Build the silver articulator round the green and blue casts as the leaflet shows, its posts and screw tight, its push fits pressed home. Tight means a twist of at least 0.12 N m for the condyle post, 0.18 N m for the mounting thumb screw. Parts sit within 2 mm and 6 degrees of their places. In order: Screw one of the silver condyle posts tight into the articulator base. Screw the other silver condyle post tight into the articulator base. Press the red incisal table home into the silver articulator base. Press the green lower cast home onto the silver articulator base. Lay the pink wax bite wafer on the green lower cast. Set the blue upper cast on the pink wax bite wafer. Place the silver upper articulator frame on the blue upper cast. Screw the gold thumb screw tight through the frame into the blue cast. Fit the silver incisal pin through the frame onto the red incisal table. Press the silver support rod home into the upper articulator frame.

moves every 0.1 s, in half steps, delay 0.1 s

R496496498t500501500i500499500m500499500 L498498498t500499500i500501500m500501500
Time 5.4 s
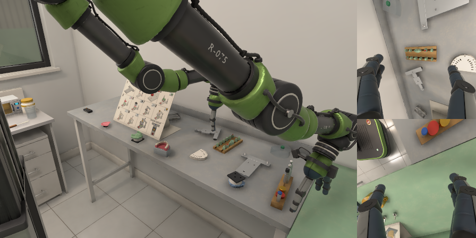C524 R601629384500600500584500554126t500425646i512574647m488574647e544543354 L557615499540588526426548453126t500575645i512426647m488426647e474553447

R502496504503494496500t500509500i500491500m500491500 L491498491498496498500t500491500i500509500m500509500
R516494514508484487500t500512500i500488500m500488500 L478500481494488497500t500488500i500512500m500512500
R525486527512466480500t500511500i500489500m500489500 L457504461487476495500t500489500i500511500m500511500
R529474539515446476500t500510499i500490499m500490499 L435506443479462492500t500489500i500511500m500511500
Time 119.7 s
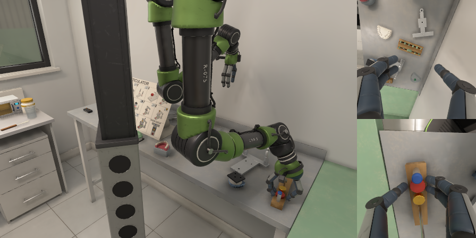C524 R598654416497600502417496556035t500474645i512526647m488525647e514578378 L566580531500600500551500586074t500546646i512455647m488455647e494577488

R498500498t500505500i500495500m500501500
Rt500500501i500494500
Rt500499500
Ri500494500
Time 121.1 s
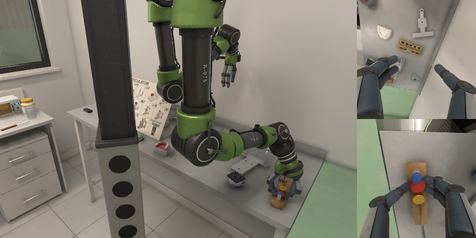C524 R598653416497600502417496556025t500480645i512522647m488523646e514578378 L566580531500600500551500586074t500546646i512455647m488455647e494577488

R498490498
R498482498
R498468498
R498454500
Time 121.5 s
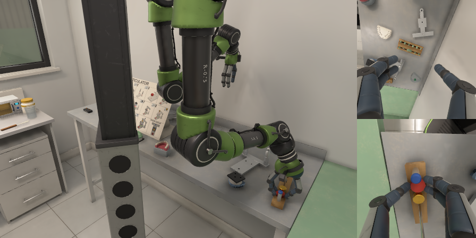C524 R598652415497600502417496556025t500480645i512522647m488522646e514578378 L566580531500600501551500586074t500546646i512455647m488455647e494577488

R498442502m500494498
R495436505500498500500t500506498i500493498m500495498
R486440520500494500500t500505499i500494499m500496499
R475452539500488500500m500497499
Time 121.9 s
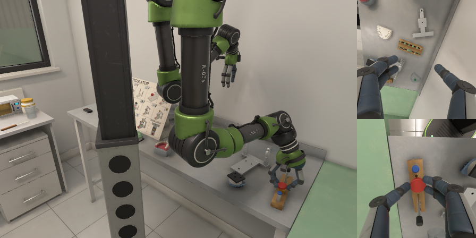C524 R597642416497600502417497555024t500480645i512521646m488522646e513578377 L566580531500600500551500586074t500546646i512455647m488455647e494577488

R460474567500478500500
R445492593500470500500
R433508613500464500500
R426516624500462502500t500506498m500496499
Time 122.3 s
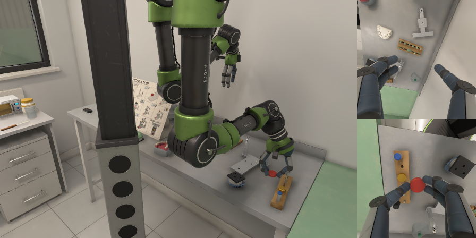C524 R590637429498600501410497543025t500480645i512520647m488522646e512578377 L566580530500600501551500586074t500546646i512455647m488455647e494577489

R425520626502462502500t500507498i500493498m500495499
R426524624502462502500t500508497
R435530609502466502500
R446536589502472502500
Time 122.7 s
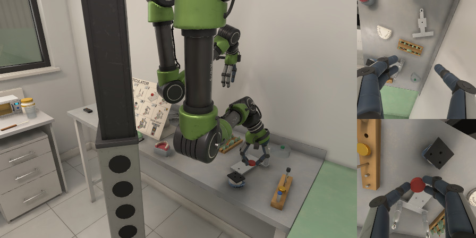C524 R577641450497600500402497522024t500480645i512520647m488522646e516578380 L566580531500600501551500586074t500546646i512455647m488455647e494577488

R463542561502480502500
R478544537502488500500
R490538515502494500500
R495528505t500506498i500494498
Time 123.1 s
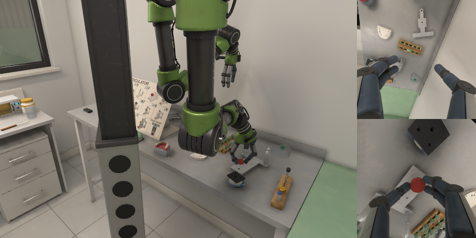C524 R571649461497600500401497510024t500480645i512520647m488522646e518577386 L566580531500600500551500586074t500546646i512455647m488455647e494577488

R498516498t500504499m500496499
hold
Rt500505499i500495499
hold
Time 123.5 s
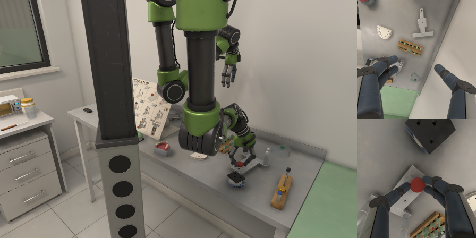C524 R571652461497600500401497509025t500480645i512520647m488522646e518577387 L566580531500600500551500586074t500546646i512455647m488455647e494577488

hold
R498500500
R496504500
R496506500
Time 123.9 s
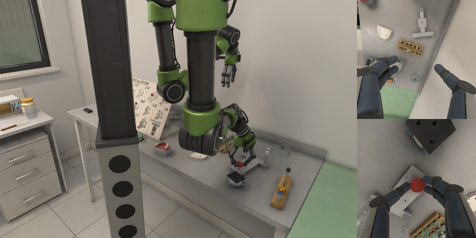C524 R571652462497600501401497510025t500480645i512521647m488522646e518577387 L566580531500600500551500586074t500546646i512455647m488455647e494577488

R496508498
R498508498
R498508498
R500508500
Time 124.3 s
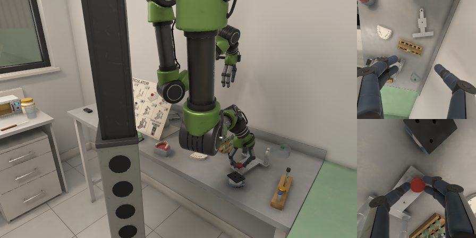C524 R571653462497600500401497509025t500480645i512521647m488522646e518577387 L566580531500600500551500586074t500546646i512455647m488455647e494577489

R500506500
R500506498
R498506498
R498508498
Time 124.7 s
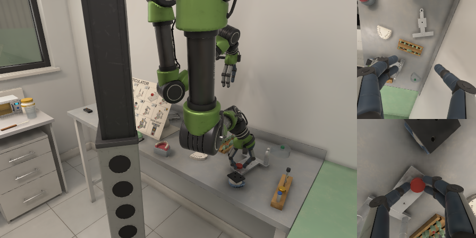C524 R571654462497600501401497509024t500480645i512521647m488522646e519577388 L566580531500600500551500586074t500546646i512455647m488455647e494577489

R498498498t500507498i500494498m500495499
hold
hold
Rm500495498
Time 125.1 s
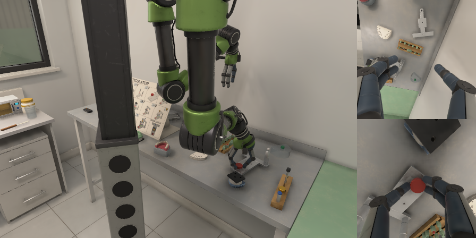C524 R571654462497600501401497509024t500480645i512520647m488522646e519577388 L566580531500600500551500586074t500546646i512455647m488455647e494577489

hold
hold
R498496498500500502500t500505498i500496499m500497499
R498494496
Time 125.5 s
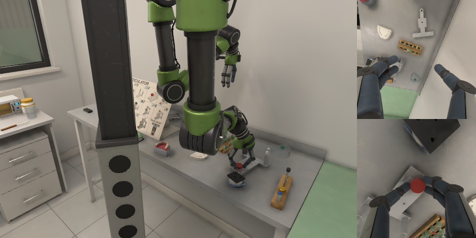C524 R571654462497600501401497509024t500480645i512520647m488522646e519577387 L566580531500600500551500586074t500546646i512455647m488455647e494577489

R500492496
R500492496t500505499m500496499
hold
R498496498
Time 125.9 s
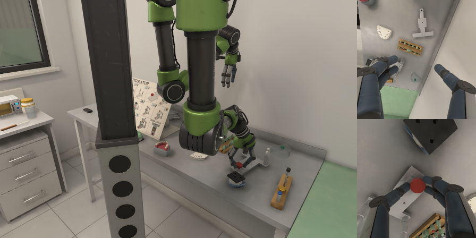C524 R571653461496600501401496510024t500480645i512520647m488522646e519577387 L566580531500600500551500586074t500546646i512455647m488455647e494577489

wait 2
R498500500
R500504500498500498500
R500506500
R500508498
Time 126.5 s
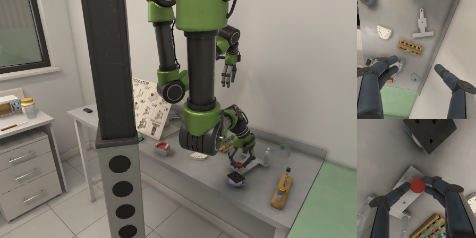C524 R571653462496600500401496509024t500480645i512520647m488522646e519577387 L566580531500600500551500586074t500546646i512455647m488455647e494577489

R498508498
R498508498
R498506498
R498506498
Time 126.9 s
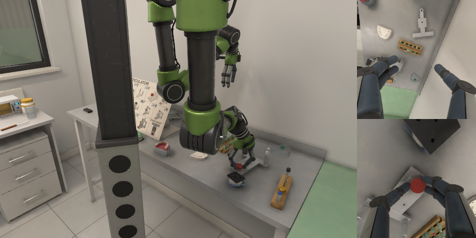C524 R571655462496600499401496509024t500480645i512520647m488522646e519577388 L566580531500600500551500586074t500546646i512455647m488455647e494577489

R498498498t500507498i500495499m500495499
Ri500494499
hold
hold
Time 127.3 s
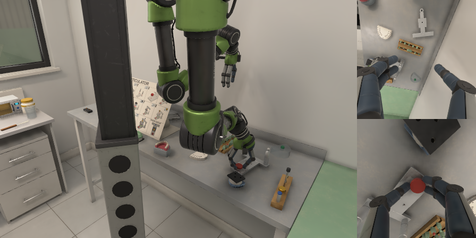C524 R571655461496600500401496509024t500480645i512520647m488522646e519577388 L566580531500600500551500586074t500546646i512455647m488455647e494577488

hold
hold
R500496498t500505498i500496498m500496499
R500494498
R500490498
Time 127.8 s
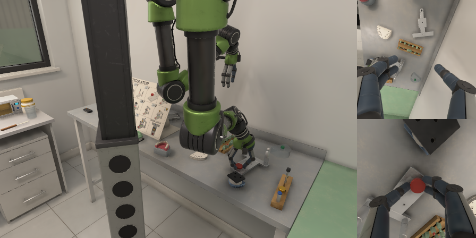C524 R571655461496600499401496509024t500480645i512520647m488522646e519577388 L566580531500600500551500586074t500546646i512455647m488455647e494577489

R500490498
hold
hold
R498498498
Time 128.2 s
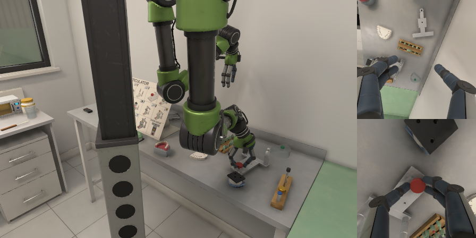C524 R571653461496600500401496510024t500480645i512520646m488522646e519577388 L566580531500600500551500586074t500546646i512455647m488455647e494577489

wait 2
R498500498
R500504496
R500508496
R500508496
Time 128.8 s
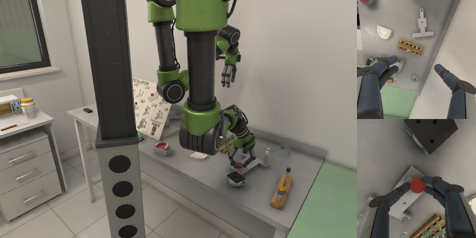C524 R571654461496600499401496510024t500480645i512520646m488522646e519577388 L566580531500600500551500586074t500546646i512455647m488455647e494577489

R500508498
R498506498
R498506498
R498504498
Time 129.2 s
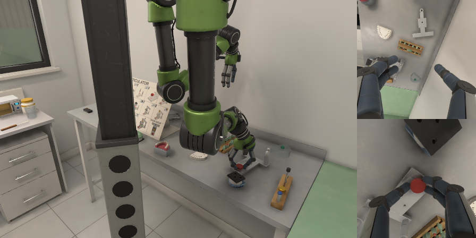C524 R571655461496600499401496510024t500480645i512520646m488522646e519577388 L566580531500600500551500586074t500546646i512455647m488455647e494577489

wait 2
Rt500504499i500497499m500497499
Rt500501500i500499500m500499500
Rt500499500i500501500m500501500
Rt500497500i500502500m500502500
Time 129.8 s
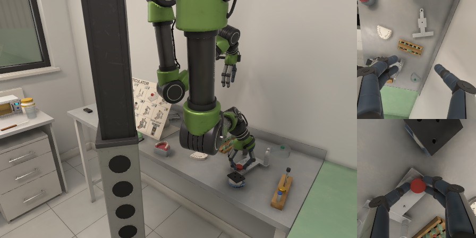C524 R571655461496600500401497510025t500480645i512521646m488522646e519577388 L566580531500600500551500586074t500546646i512455647m488455647e494577488

R498490500t500496500i500503500m500503500
R498478498t500495500i500504500m500504500
R490470501502500500500t500495500i500504500
R480474500t500496500m500501500
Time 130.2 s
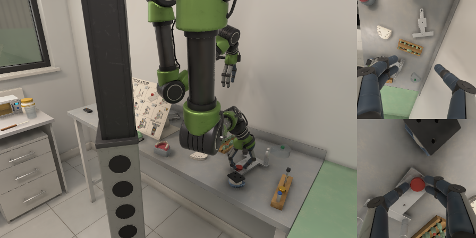C524 R571654461496600500401496510031t500476645i512524647m488525646e519577388 L566580531500600500551500586074t500546646i512455647m488455647e494577489

R468482504502500502500i500502500
R460492505t500498501m500500501
R464500504
R474504503500500502500
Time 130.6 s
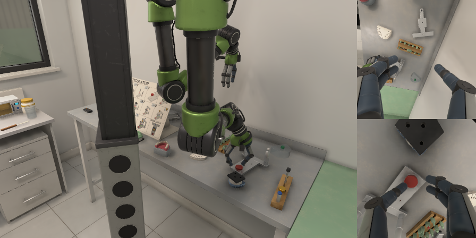C524 R566651462496600501401496510037t500472645i512527647m488527646e517577385 L566580531500600500551500586074t500546646i512455647m488455647e494577489

R486504502
hold
hold
hold
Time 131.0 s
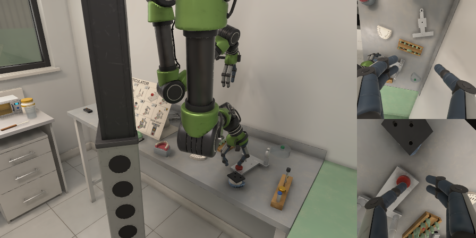C524 R563651463495600501401495510039t500471646i512527647m488527647e517577385 L566580531500600500551500586074t500546646i512455647m488455647e494577489

R498500498
R498504498
R498510498
R500514496
R500516496
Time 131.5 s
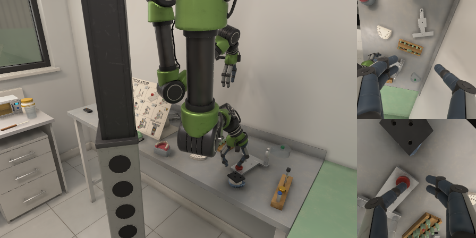C524 R563652463495600501401495510038t500472646i512527647m488527647e517577385 L566580531500600500551500586074t500546646i512455647m488455647e494577489

R498518496
R495518495
Rt500497501
hold
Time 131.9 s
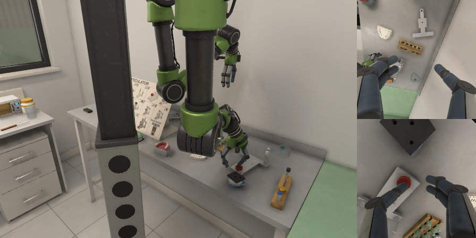C524 R563653462497600501401497510037t500473645i512527647m488527647e517577385 L566580530500600501551500586074t500546646i512455647m488455647e494577488

hold
Rt500496502
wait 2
R498500496500500502500t500486502i500509500m500509500
R495496495500500504500t500475501i500517500m500517500
R495482495t500468500i500519500m500519500
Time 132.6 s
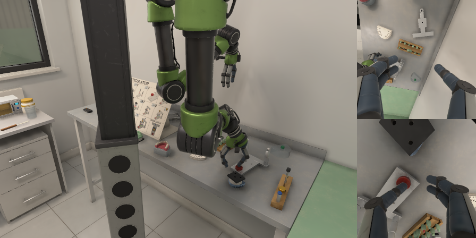C524 R563653462497600501401497510044t500470645i512530647m488530647e517577385 L566580531500600500551500586074t500546646i512455647m488455647e494577489

R500464496t500472498
R507440493500496502500t500493499
R517424488500494502500t500506500
R530414482500488500500t500510501
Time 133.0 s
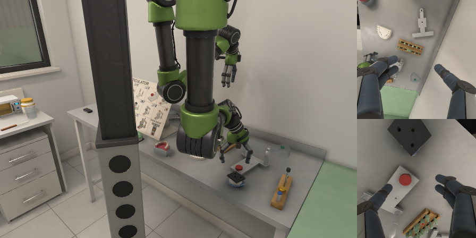C524 R564646462495600501400495508087t500442645i512546647m488546647e516577384 L566580531500600500551500586074t500546646i512455647m488455647e494577489

R542410477500484500500t500507501
R551414474498482500500t500504500
R551424474498482500500
R542444479498486498500
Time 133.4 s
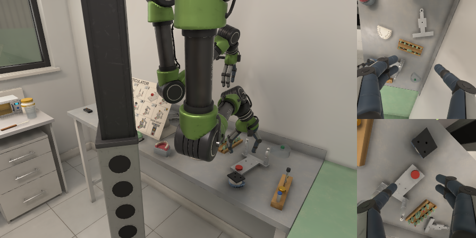C524 R571631458495600500400495499078t500451646i512547647m488547647e516578381 L566580531500600500551500586074t500546646i512455647m488455647e494577489

R526462485500490498500
R513480490
hold
hold
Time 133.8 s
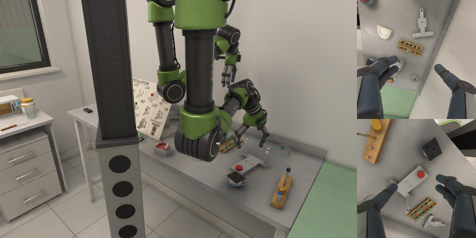C524 R576624456495600500400495493078t500452645i512547647m488547647e516577381 L566580531500600500551500586074t500546646i512455647m488455647e494577489

hold
hold
B497503506
B492508516
B486514527
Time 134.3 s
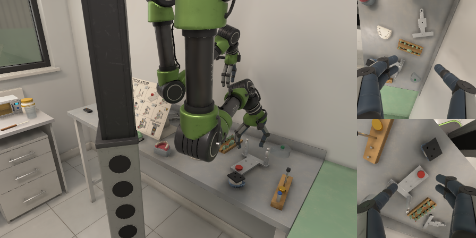C524 R576624456495600500400495493078t500452645i512547647m488547647e516577382 L565580531500600501551500586074t500546646i512455647m488455647e493577489

B481520537
B476525547
B471529556
B466533563
